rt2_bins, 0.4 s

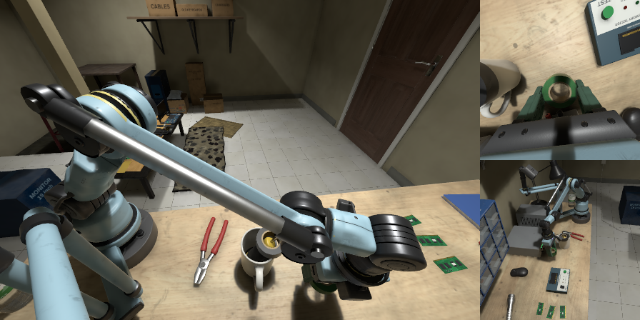R 272 -413 68, 11 11 -99, 68 -74 0, 60. Camera 61 -380 477, 55 55 -63, 71 -71 0

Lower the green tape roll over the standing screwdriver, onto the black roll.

0 145 119 174 129 127 69 119
